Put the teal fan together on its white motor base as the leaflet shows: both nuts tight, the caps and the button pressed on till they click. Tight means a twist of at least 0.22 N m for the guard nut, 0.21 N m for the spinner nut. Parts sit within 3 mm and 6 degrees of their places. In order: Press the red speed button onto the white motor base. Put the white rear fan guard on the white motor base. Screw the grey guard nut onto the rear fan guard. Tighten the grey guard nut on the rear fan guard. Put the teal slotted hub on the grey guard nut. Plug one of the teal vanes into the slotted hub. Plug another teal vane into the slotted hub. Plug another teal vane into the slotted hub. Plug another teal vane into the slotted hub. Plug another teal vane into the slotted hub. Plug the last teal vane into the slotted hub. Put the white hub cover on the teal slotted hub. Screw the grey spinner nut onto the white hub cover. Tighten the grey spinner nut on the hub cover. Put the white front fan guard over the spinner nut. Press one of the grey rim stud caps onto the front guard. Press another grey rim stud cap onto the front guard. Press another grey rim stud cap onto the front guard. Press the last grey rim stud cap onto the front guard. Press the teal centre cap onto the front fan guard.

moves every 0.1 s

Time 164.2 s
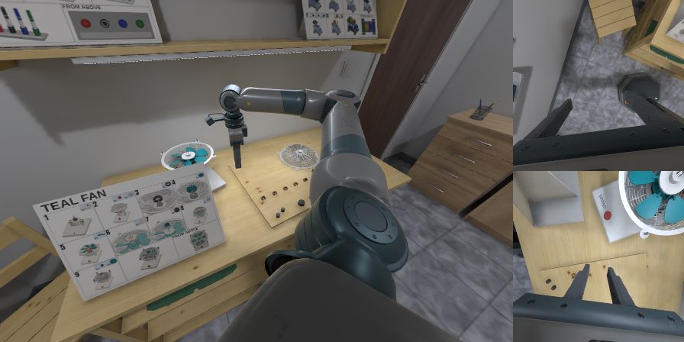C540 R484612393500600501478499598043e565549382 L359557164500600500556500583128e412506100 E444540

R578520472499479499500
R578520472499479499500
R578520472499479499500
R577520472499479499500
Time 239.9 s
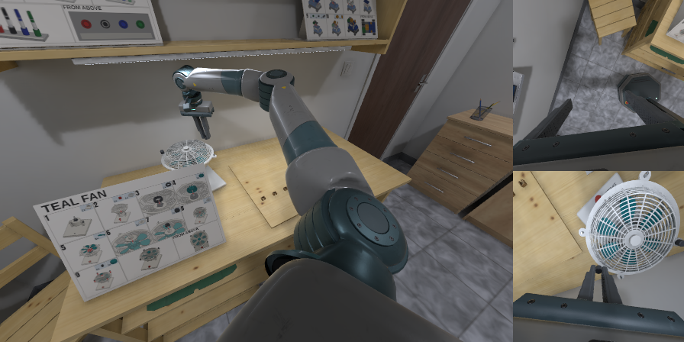C540 R439601435503598519401501511015e513536384 L359557164500600500556500583128e413506100 E444540

R458503536
R466506530
R476510521
R486512514
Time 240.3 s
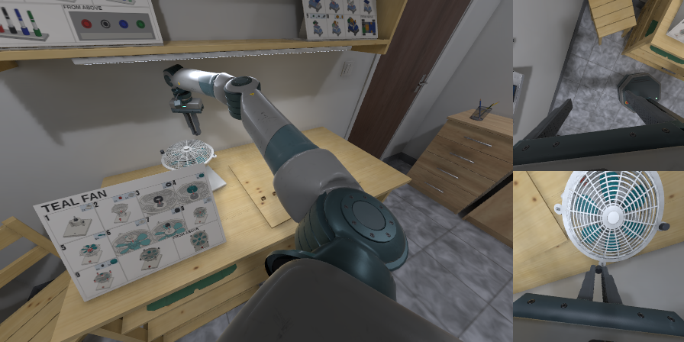C540 R425603445502598520400500508015e491540378 L359557164500600500556500583128e413506100 E444540

R495512507
R500509504
R502506502
R502504500
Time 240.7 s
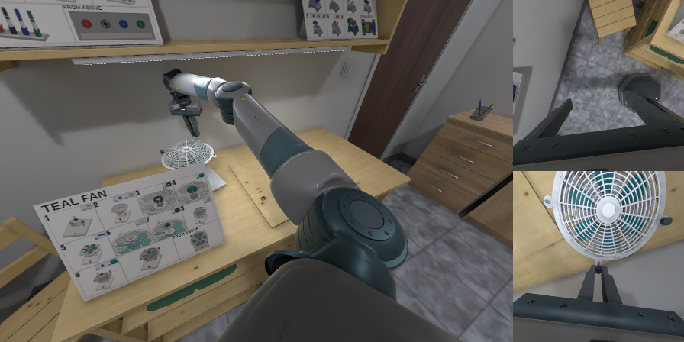C540 R424606447502598521400500508015e487542377 L359557164500600500556500583128e413506100 E444540

hold
hold
hold
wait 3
R503499499
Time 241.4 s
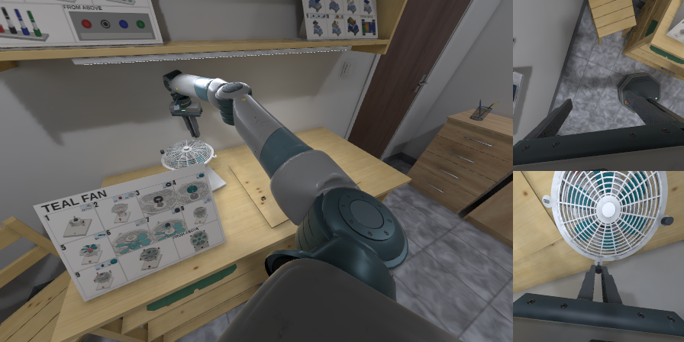C540 R424607447502598521400500508015e487543377 L359557164500600500556500583128e413506100 E444540

hold
hold
hold
hold
R501501500
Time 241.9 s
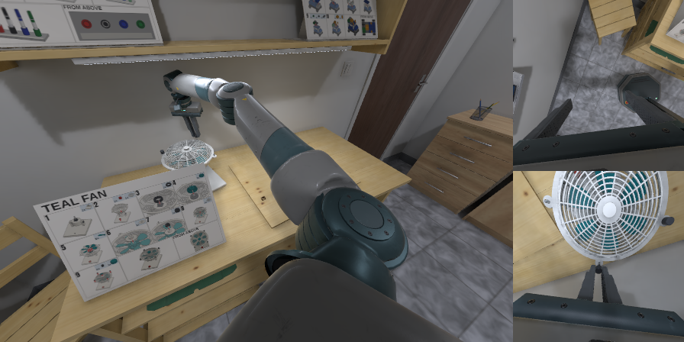C540 R424607447502598521400500508015e487542377 L359557164500600500556500583128e413506100 E444540

R501503499
R501505499
R501507499
R502509500
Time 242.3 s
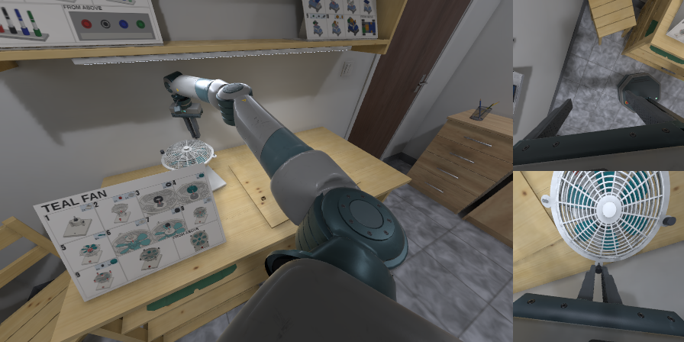C540 R424609447502598521400500508015e487543377 L359557164500600500556500583128e413506100 E444540

R502510500
R502510499
R501510499
R501511501
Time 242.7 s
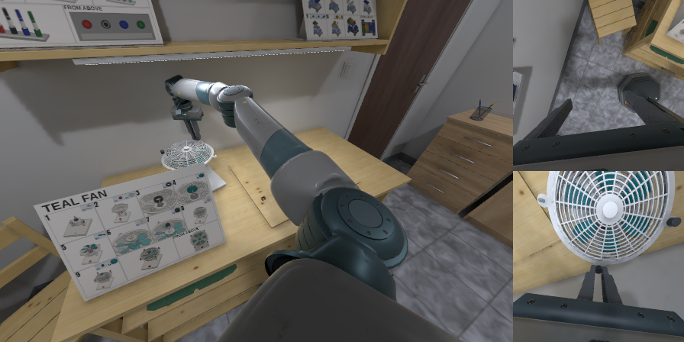C540 R424611447502598521400500508015e488545378 L359557164500600500556500583128e413506100 E444540

R501508501
R501507501
hold
hold
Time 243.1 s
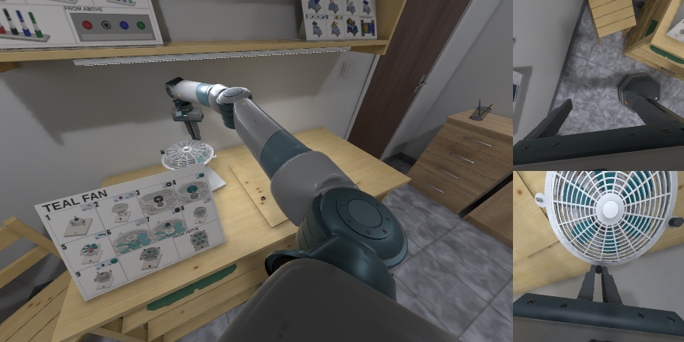C540 R424613448502598521400500508015e487546378 L359557164500600500556500583128e412506101 E444540

hold
hold
R502503501
R502499500
R502498500
